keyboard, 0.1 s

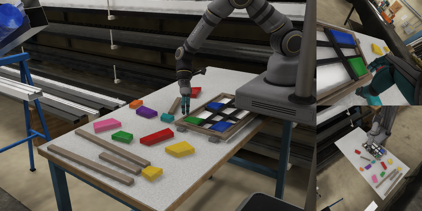R 91 516 1167, 1 100 0, -15 0 -99, 55, tips 13 6 104, 18 73 105, 3 73 105. Base. Camera 575, -2 39 92, 100 4 0

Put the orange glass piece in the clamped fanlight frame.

> a18 w15 e9
